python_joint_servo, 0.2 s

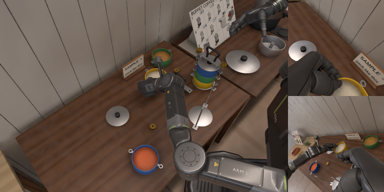R joints 100 132 -65 129 149 -65 41, 224 -338 358, 10 91 -39, 96 -19 -20, 96, tips 15 -12 123, 21 106 124, 4 106 125, -13 107 122, -28 104 102. L joints 84 0 -86 73 40 -61 136, 602 -179 120, 21 -73 -65, -83 -49 27, 0, tips 15 -39 124, 19 -51 125, 4 -54 125, -13 -52 122, -28 -49 109. Torso joints 247. Base. Camera 423 439 883, 17 -56 -81, -96 -28 -1
right.servo_j([1.740, 2.309, -1.134, 2.255, 2.608, -1.133, 0.719])
right.gripper.move(0.096)
right.move_thumb(0.015, -0.012, 0.123)
right.move_index(0.021, 0.106, 0.124)
right.move_middle(0.004, 0.106, 0.125)
right.move_ring(-0.013, 0.107, 0.122)
right.move_little(-0.028, 0.104, 0.102)
left.servo_j([1.474, 0.005, -1.508, 1.277, 0.704, -1.073, 2.368])
left.gripper.move(0.000)
left.move_thumb(0.015, -0.039, 0.124)
left.move_index(0.019, -0.051, 0.125)
left.move_middle(0.004, -0.054, 0.125)
left.move_ring(-0.013, -0.052, 0.122)
left.move_little(-0.028, -0.049, 0.109)
torso.move(0.247)
base.move(0.000, 0.000, 0.000)

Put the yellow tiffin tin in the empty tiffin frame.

left.servo_j([1.475, 0.005, -1.503, 1.275, 0.715, -1.072, 2.362])
left.move_thumb(0.021, -0.072, 0.107)
left.move_index(0.020, -0.033, 0.116)
left.move_middle(0.005, -0.046, 0.121)
left.move_ring(-0.012, -0.047, 0.119)
